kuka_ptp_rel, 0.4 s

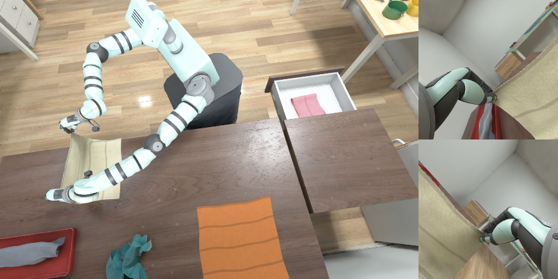R joints 116 24 -85 71 63 -100 126, 723 26 958, 53 -14 -84, 81 -22 54, 0, tips 11 32 106, 14 41 105, 3 41 106. L joints 93 43 -25 27 102 -50 -31, 849 292 960, 49 -23 -84, -76 36 -54, 0, tips 13 -34 105, 14 -42 105, 4 -38 105. Torso joints 121. Base. Camera 360 721 1756, -18 -35 -92, -84 54 -4

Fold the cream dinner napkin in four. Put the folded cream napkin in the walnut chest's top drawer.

R: PTP_REL {A1 -0.82, A2 0.05, A3 0.26, A4 2.93, A5 1.47, A6 -2.90, A7 2.93}
L: PTP_REL {A1 -5.53, A2 5.31, A3 -5.95, A4 12.06, A5 1.09, A6 2.26, A7 7.90}
